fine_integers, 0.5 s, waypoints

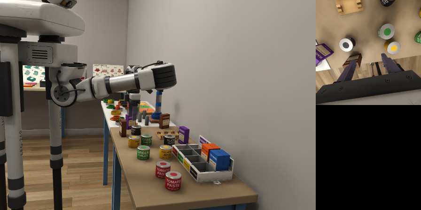R 439 331 129, 0 0 -100, 37 -93 0, 74. Base. Camera 621 -958 452, -4 98 -20, 100 6 6
43903,33111,12877,30825,5900,42,7407,0,0,0

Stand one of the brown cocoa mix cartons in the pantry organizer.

37695,38034,12794,30861,5955,-21,7408,-12,10,0
